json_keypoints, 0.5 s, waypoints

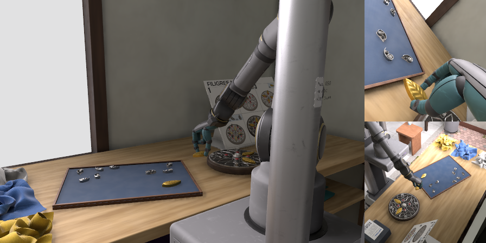R 480 -131 71, 2 0 -100, 99 14 2, 13, tips 13 21 105, 13 56 105, 5 37 58. Base. Camera -282 471 373, 80 -56 -21, -57 -82 0
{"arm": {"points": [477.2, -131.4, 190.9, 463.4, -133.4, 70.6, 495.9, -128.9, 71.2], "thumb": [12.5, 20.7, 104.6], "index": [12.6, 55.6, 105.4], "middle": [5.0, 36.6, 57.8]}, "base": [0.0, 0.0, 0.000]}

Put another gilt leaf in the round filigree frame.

{"arm": {"points": [466.4, -229.9, 173.6, 458.8, -230.6, 53.4, 478.7, -228.3, 53.8], "thumb": [12.7, 25.2, 103.8], "index": [13.0, 51.2, 104.5], "middle": [5.0, 36.6, 58.1]}, "base": [0.2, -0.1, 0.000]}
